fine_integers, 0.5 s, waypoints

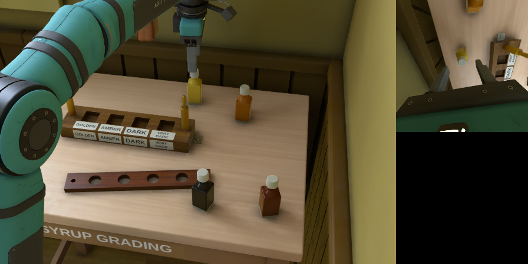R 777 -185 130, 0 0 -100, -100 -10 0, 62. Camera -159 -390 761, 72 15 -67, 19 -98 -1
77700,-18507,12997,-23247,21110,36,6243

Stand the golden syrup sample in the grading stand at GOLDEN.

77741,-18479,5559,-23120,21185,-60,6243
